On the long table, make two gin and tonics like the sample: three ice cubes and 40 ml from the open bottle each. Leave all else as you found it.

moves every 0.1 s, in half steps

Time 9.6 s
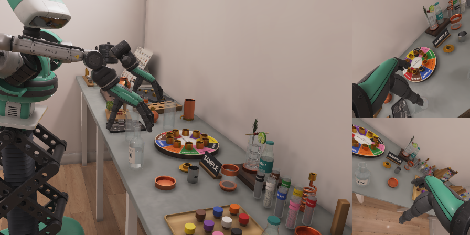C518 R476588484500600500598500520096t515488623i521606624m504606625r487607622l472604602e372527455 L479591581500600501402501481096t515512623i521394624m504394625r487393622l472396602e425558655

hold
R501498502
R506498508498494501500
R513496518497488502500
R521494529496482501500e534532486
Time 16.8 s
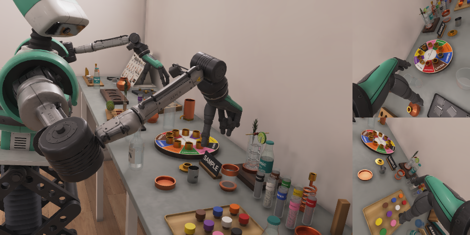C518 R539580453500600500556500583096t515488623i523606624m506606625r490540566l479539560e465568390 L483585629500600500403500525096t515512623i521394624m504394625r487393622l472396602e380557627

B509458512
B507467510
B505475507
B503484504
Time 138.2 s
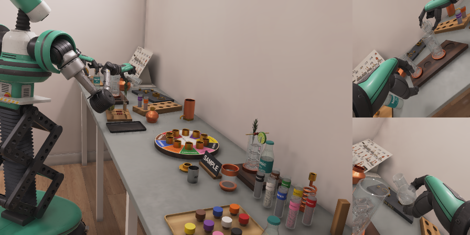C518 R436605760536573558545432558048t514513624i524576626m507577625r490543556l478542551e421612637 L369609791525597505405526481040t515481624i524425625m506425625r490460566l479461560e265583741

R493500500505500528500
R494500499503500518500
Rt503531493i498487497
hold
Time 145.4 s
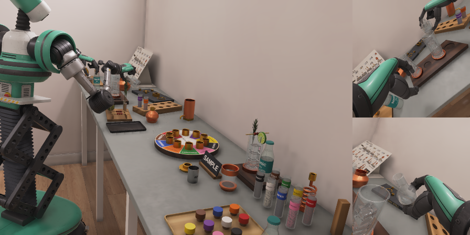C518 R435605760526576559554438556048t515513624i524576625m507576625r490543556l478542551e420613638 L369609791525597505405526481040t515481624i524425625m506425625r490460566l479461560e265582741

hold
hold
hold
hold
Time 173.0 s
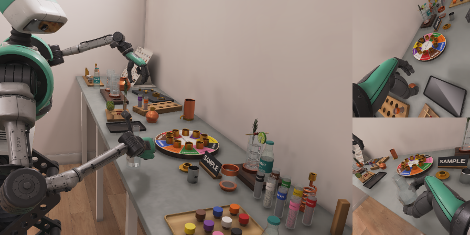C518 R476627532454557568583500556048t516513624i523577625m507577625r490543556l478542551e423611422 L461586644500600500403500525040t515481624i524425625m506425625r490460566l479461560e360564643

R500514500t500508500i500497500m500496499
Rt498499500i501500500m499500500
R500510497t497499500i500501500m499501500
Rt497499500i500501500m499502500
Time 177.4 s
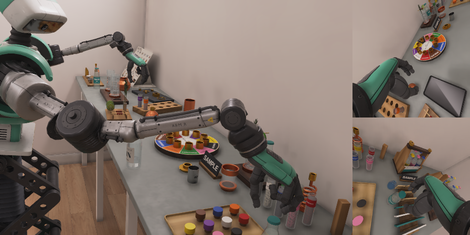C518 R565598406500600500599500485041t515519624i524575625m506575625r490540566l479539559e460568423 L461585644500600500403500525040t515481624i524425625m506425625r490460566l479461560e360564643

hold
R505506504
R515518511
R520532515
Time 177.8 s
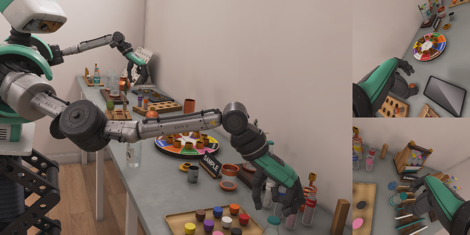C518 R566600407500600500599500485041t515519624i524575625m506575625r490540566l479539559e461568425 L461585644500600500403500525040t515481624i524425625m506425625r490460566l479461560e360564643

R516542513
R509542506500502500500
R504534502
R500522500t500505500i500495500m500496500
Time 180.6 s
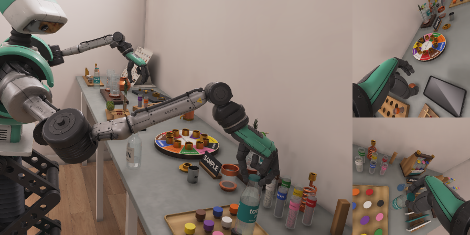C518 R557592426501600499599499484015t515531624i525559625m506563625r491541557l478541552e454572418 L461586644500600500403500525040t515481624i524425625m506425625r490460566l479461560e360564643

R452478581i497489496r499501499l500501499
R455482571
R462484554
R472486537t503519494r500502500
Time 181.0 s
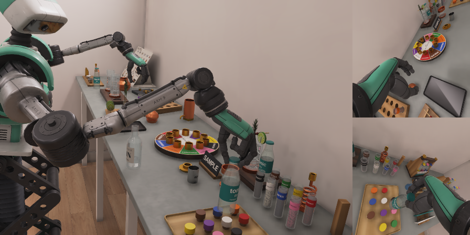C518 R549589439501600500599499484016t515530624i524559625m506563625r490542556l478542551e450572414 L461586644500600500403500525040t515481624i524425625m506425625r490460566l479461560e360564643

R482488523
hold
hold
hold
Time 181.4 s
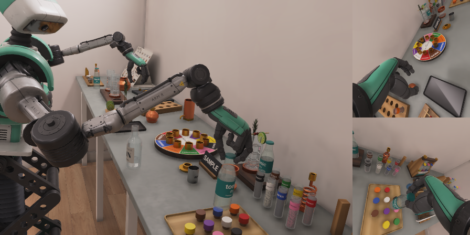C518 R546588442500600500599500484016t515530624i524559625m506563625r490543556l478542551e450572413 L461586644500600500403500525040t515481624i524425625m506425625r490460566l479461560e360564643

R500498500
B500503500
B500507500
B499511500
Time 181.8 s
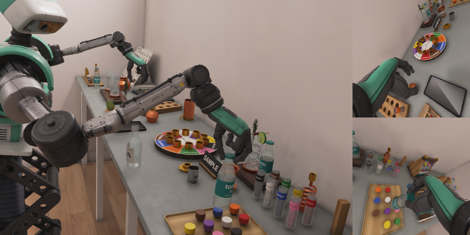C518 R546588443500600500599500484016t515530624i524559625m506563625r490543556l478542551e449572415 L461585645500600500403500525040t515481624i524425625m506425625r490460566l479461560e360564644

B499515500
B499519500
B499523500
B499526500
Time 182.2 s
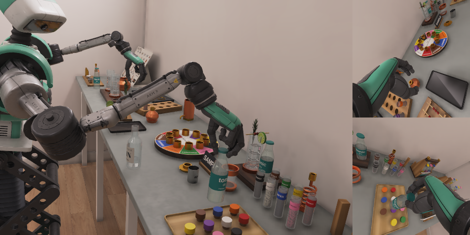C518 R543588450500600500599500484016t515530624i524559625m506563625r490543556l478542551e446572422 L458585652500600500403500525040t515481624i524425625m506425625r490460566l479461560e356564652

B499529500
B499532500
B498536500
B498540500
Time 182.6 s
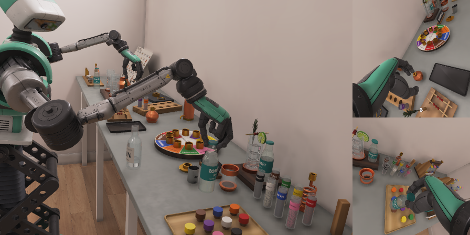C518 R538588463500600500599500484016t515530624i524559625m506563625r490543556l478542551e441572435 L452585665500600500403500525040t515481624i524425625m506425625r490460566l479461560e351564665

B498543501
B498545501
B498548500
B498550500
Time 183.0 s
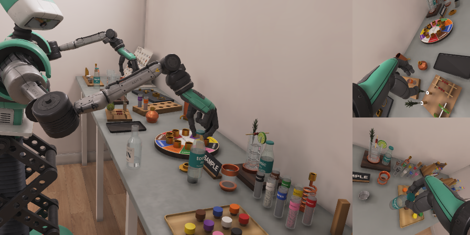C518 R529588484500600500599500485016t515530624i524559625m506563625r490543556l478542551e433572453 L443585686500600500403500525040t515481624i524425625m506425625r490460566l479461560e343564683

B497553500
B497555500
B497557500
B497559501
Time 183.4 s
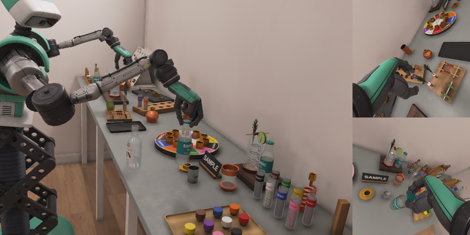C518 R520588504500600500599500485016t515530624i524559625m506563625r490543556l478542551e424572475 L435585706500600500403500525040t515481624i524425625m506425625r490460566l479461560e333564705

B497560501
B498561500
B498563500
B497564500
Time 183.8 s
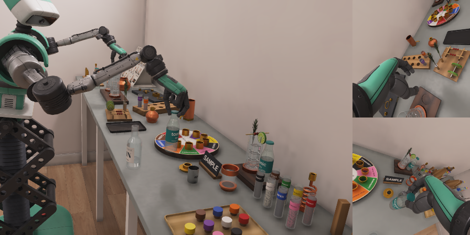C518 R509588532500600500599500485016t515530624i524559625m506563625r490543556l478542551e413572500 L423585734500600500403500525040t515481624i524425625m506425625r490460566l479461560e323564730

B497564500
B497565500
B497565501
B497565501
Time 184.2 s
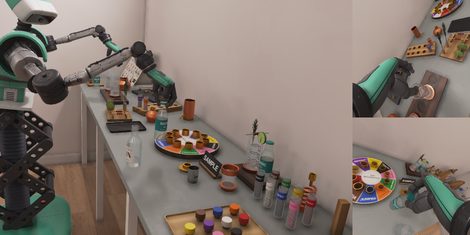C518 R497588559500600500599500485016t515530624i524559625m506563625r490543556l478542551e402572527 L411586760500600500403500525040t515481624i524425625m506425625r490460566l479461560e311564756

B497565500
Rt503519494i497488495 B497564500
B497563500
B497562500
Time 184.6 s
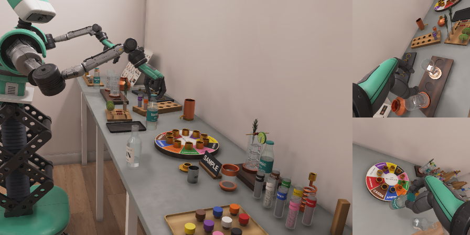C518 R486588584500600500599500485016t515530624i523559625m506562625r490543556l478542551e391572552 L400586786500600500403500525040t515481624i524425625m506425625r490460566l479461560e300564782

B497561500
B497560501
B497558501
B498556500
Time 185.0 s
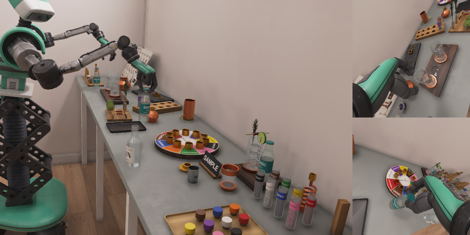C518 R476588609500600500599500485016t516530624i523560625m506562625r490543556l478542551e381572577 L389586810500600500403500525040t515481624i524425625m506425625r490460566l479461560e289564806

B498554500
B498552500
B497550500
B497547500
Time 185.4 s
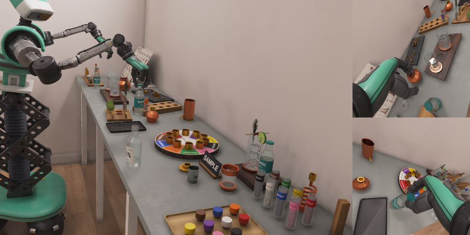C518 R467588629500600500599500485016t516530624i523560625m506562625r490543556l478542551e372572598 L381586831500600500403500525040t515481624i524425625m506425625r490460566l479461560e280564827

B498544500
B499541500
B498538500
B498535501
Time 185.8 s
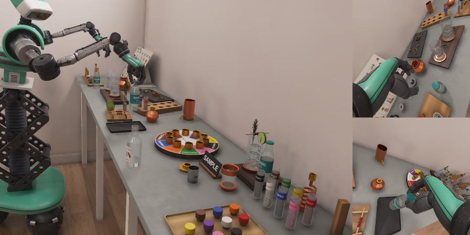C518 R461588644500600500599500485016t516530624i523560625m506562625r490543556l478542551e364572615 L374586845500600500403500525040t515481624i524425625m506425625r490460566l479461560e273564844

B499531501
B499528500
B499524500
B499521500
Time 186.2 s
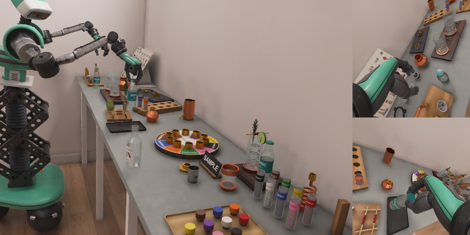C518 R455588657500600500599500485016t516530624i523560625m506562625r490543556l478542551e360572626 L369586858500600500403500525040t515481624i524425625m506425625r490460566l479461560e268564855

B499517500
B499513500
B500509500
B500506500
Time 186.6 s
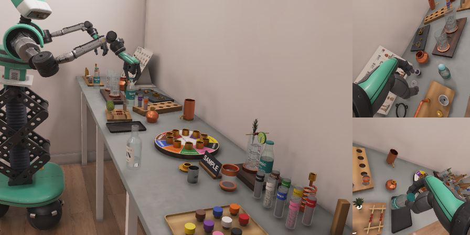C518 R453588662500600500599500485016t516530624i523559625m506562625r490543556l478542551e357572632 L366586863500600500403500525040t515481624i524425625m506425625r490460566l479461560e266564861

hold
hold
hold
hold
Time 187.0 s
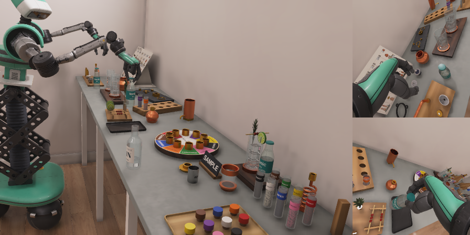C518 R453588662500600500599500485016t516530624i523559625m506562625r490543556l478542551e357572632 L367586863500600500403500525040t515481624i524425625m506425625r490460566l479461560e265564861

hold
R482496520500498500500
R463496538500496500500
R441494552500492500500
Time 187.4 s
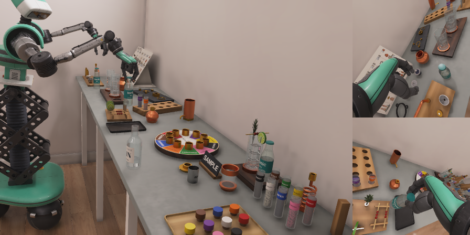C518 R450588666500600500599500487016t516530624i523559625m506562625r490543556l478542551e355572631 L367586863500600500403500525040t515481624i524425625m506425625r490460566l479461560e265564861

R424492559500490500500
R419490562500490500500
R422490567500490503500t501519494m500491496
R433490575500488503500
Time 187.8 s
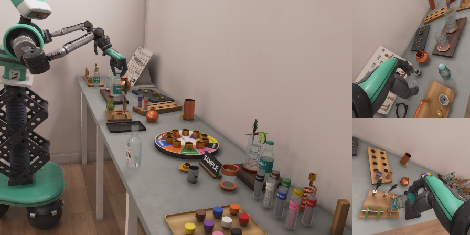C518 R431586681500600500600500495016t515530624i523559625m506562625r490543556l478542551e350568626 L366585863500600500403500525040t515481624i524425625m506425625r490460566l479461560e265564861

R445492585501486502500
R461496594501486502500
R472498598501486502500
R483500600500486500500
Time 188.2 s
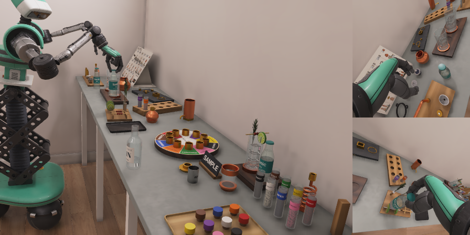C518 R423586701500600500600500506016t515530624i523559625m506562625r490543556l478542551e356575633 L367586863500600500403500525040t515481624i524425625m506425625r490460566l479461560e265564861

R491504602500484500500
R494506602501482502500
R496510601501482502500
R496512601500482500500e537512567
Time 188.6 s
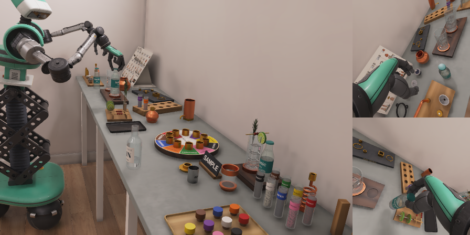C518 R422588724499600500598501519016t515530624i523559625m507562625r490543556l478542551e367581649 L367586863500600500403500525040t515481624i524425625m506425625r490460566l479461560e265564861

R494516599500482500500
R493520598502482499500
R493526591502482499500
R495530572502482499500
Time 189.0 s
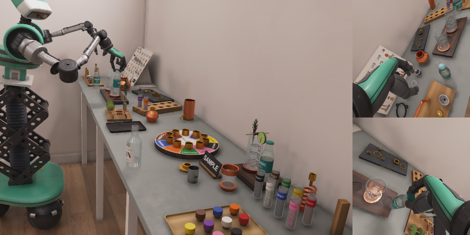C518 R420593744500600500595500532016t515530624i523559625m507562625r490543556l478542551e373584663 L367586863500600500403500525040t515481624i524425625m506425625r490460566l479461560e265564861

R494534551500486500500
R497534527500492500500
R499530508502496499500
R498516501502498499500
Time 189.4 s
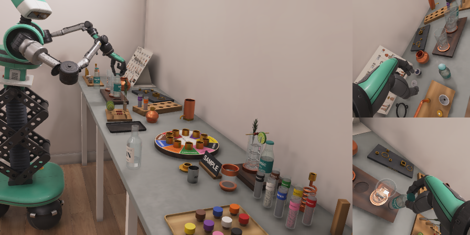C518 R420600749500600500593500537016t515530624i523559625m507562625r490543556l478542551e372587666 L367586863500600500403500525040t515481624i524425625m506425625r490460566l479461560e265564861

hold
hold
R499508498502500496500
R497518495504500495500
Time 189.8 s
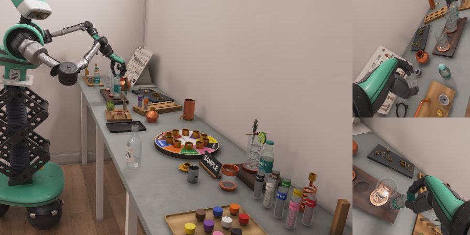C518 R420601750501600500593499538016t515530624i523559625m507562625r490543556l478542551e372588665 L367586863500600500403500525040t515481624i524425625m506425625r490460566l479461560e265564861

R495520496502500496500
R496516498t502514496i499491497m499493497
R499512498t501505499i500497499m500498499
R500506500t500499500i500501500m500501500
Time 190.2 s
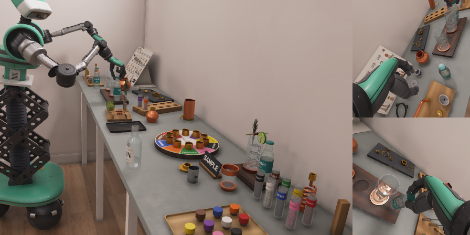C518 R419606749503600502593497538017t515529624i524560625m506563625r490543556l478542551e370590663 L366586863500600500403500525040t515481624i524425625m506425625r490460566l479461560e265564861

Rt500499500i499502500
Rt500498500i499502500m500502500
Rt500498500i500502500m500502500
Rt500495500i500507500m500506500r500499501l500499501
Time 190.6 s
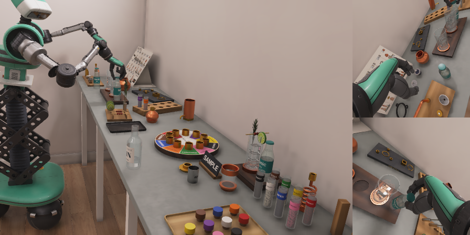C518 R419606749503600501593497538022t515527624i523562625m506565625r490543556l478542551e370590663 L366586863500600500403500525040t515481624i524425625m506425625r490460566l479461560e265564861

Rt500490500i500513500m500510500r500500503
Rt500493500i500511500r500499504l501498505
R500486500r500499503l501499503 L498502487500504500500
R500466500t500501500i501500500m500499500r500498506l501499505 L497506468500512500500
